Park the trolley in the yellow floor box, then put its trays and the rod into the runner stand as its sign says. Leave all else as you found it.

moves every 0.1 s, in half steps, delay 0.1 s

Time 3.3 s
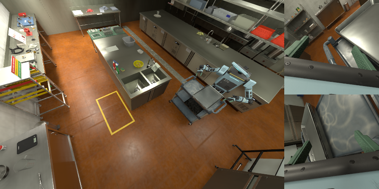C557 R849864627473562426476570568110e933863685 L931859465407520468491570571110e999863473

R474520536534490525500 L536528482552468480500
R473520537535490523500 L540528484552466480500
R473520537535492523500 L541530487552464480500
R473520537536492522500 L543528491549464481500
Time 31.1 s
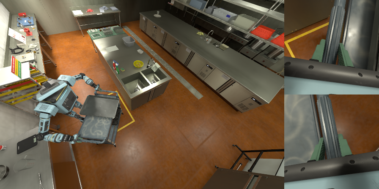C557 R315894296557582494491499400033e209857305 L336894517558581494491500400033e247854569

B499502507
B501505516
B500510529
B498514542
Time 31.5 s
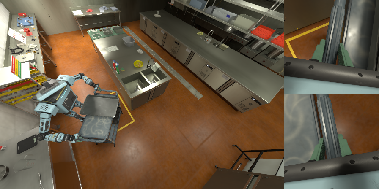C557 R320894298557582496494499400033e210857305 L333894520558581496494500400033e242854570

B496518554
B495521562
B496523569
B496524572
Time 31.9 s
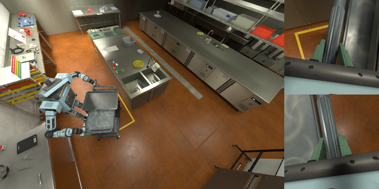C557 R341894326557582506511499401033e230857312 L317894547558581506511499401033e220854579

B495524575
B495525576
B495524574
B496523571
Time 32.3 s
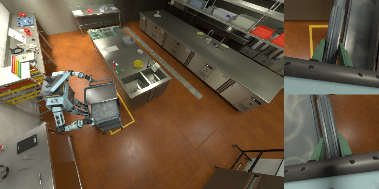C557 R362894367554582518533499406033e256857328 L288894576555581519533499406033e187854585

B496520564
B497518556
B498515546
B498511534
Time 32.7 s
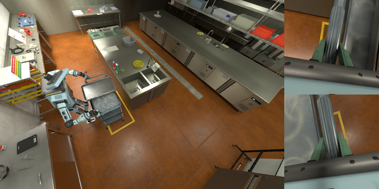C557 R371894403549582528550499414033e276857346 L259894595551581528550499413033e157854584

B499507522
hold
hold
hold
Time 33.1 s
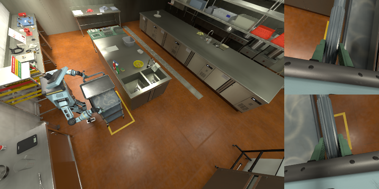C557 R372894413548582531555499416033e282857353 L250894599549581531555499416033e146854583

hold
hold
hold
R524500507500500500500 L525500506500500500500
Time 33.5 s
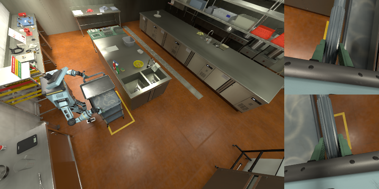C557 R372894412548582530555499416033e282857352 L251894598549581531554499416033e147854583

R547500512 L551500512
R563500515 L570500516
R566500514 L572500516
R562500514 L569500514
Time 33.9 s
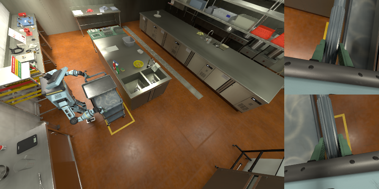C557 R382894415547583530555499416033e289856357 L260894601548582531554500416033e156859583

R557500511 L564500511
R554500512 L562500510
R552500511 L559500507
R534500506 L539500505499502497500
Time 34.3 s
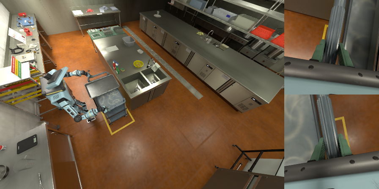C557 R395894417547583530554500416033e299857366 L274894604548582531554500416033e170864583

hold
L499500495
hold
hold
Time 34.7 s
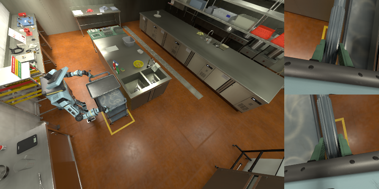C557 R397894417547583530554500416033e302857369 L277894605549582531554500416033e175865582

hold
hold
hold
hold
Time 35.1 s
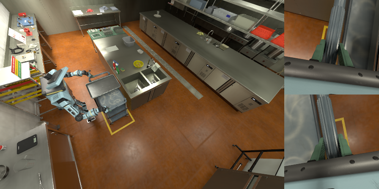C557 R397894417547583530554500416033e301857369 L277894605549582531554500416033e175865582

R499500502501500498527 L502500497498500499527
hold
hold
hold
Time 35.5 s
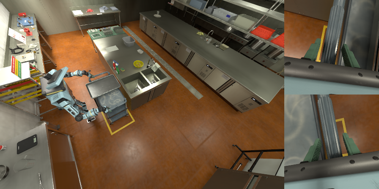C557 R397894418548582531554500416060e301857369 L277894604549582531554499416059e175865582

R501494498 L500494500
R501468498 L500468500
R499438502 L500438500
R490430513 L500430496
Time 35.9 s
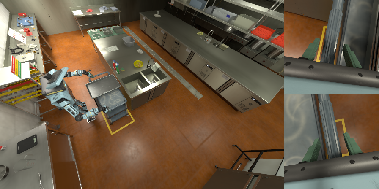C557 R397889418548582530554499416060e302856368 L277889604549582531554499416060e175864583

R478438524502500501496 L501438487499500497496
R459452545503500502500 L503452476498500496500
R444460562505500503494 L505462465495500497497
R433470572506500501500 L508468460495500497500
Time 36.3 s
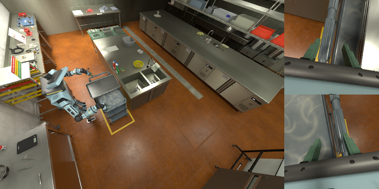C557 R391877425548582532554501416053e303852366 L277877600550581530554497416053e178861585

R429472579506500501497 L508470460496500495497
R428472580508500502500 L506472459496500495500
R430470581508500502496 L507472458494500494497
R430472581508498502500 L507472458494500494500
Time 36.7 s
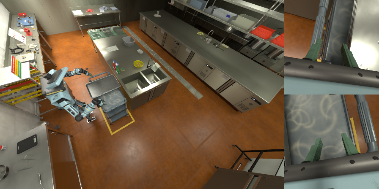C557 R375871442547581536554506416046e302855368 L279870591553580527554492416047e181862585

R428472580507498504497 L507472458496500495497
R428472580507500504500 L507472458496500495500
R430472581506500501497e516526559 L507472458496500495496
R430472581506500501500 L507472458493500496500
